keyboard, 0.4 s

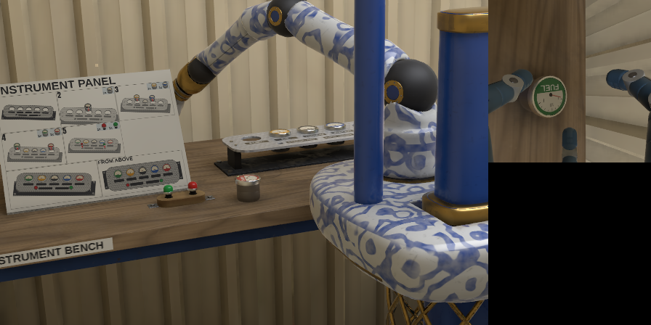R -285 457 1993, -68 64 36, 13 -38 91, 84, tips 0 -50 147, 43 25 147, -43 25 147. Base. Camera 554, -1 28 96, 100 4 0

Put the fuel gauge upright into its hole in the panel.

> a13 f24 w9 e1
